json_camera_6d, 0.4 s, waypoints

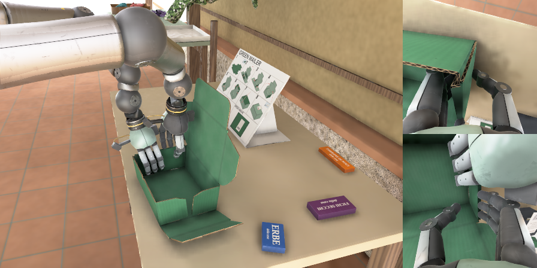R -87 43 1058, -10 76 64, -41 -62 67, 33, tips 0 -27 145, 23 23 147, 0 23 147, -23 23 147. L -156 107 1088, 26 89 39, -39 -27 88, 3, tips 0 11 144, 23 -9 144, 0 -10 146, -23 -11 146. Base. Camera 631, 1 -88 -47
{"right": {"position": [-0.087, 0.043, 1.058], "rotation": [-0.908, 0.192, -0.371, -0.405, -0.623, 0.669], "gripper": 0.033, "thumb": [0.000, -0.027, 0.145], "index": [0.023, 0.023, 0.147], "middle": [0.000, 0.023, 0.147], "ring": [-0.023, 0.023, 0.147]}, "left": {"position": [-0.156, 0.107, 1.088], "rotation": [-0.882, 0.378, -0.281, -0.395, -0.268, 0.879], "gripper": 0.003, "thumb": [0.000, 0.011, 0.144], "index": [0.023, -0.009, 0.144], "middle": [0.000, -0.010, 0.146], "ring": [-0.023, -0.011, 0.146]}, "base": [0.000, 0.000, 0.000]}

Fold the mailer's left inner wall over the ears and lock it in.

{"right": {"position": [-0.086, 0.051, 1.053], "rotation": [-0.916, 0.183, -0.356, -0.392, -0.587, 0.708], "gripper": 0.032, "thumb": [0.000, -0.027, 0.145], "index": [0.023, 0.020, 0.146], "middle": [0.000, 0.022, 0.146], "ring": [-0.023, 0.024, 0.146]}, "left": {"position": [-0.157, 0.108, 1.091], "rotation": [-0.881, 0.376, -0.286, -0.399, -0.268, 0.877], "gripper": 0.001, "thumb": [0.000, -0.011, 0.132], "index": [0.023, 0.007, 0.136], "middle": [0.000, 0.005, 0.139], "ring": [-0.023, 0.006, 0.138]}, "base": [0.000, 0.000, 0.000]}
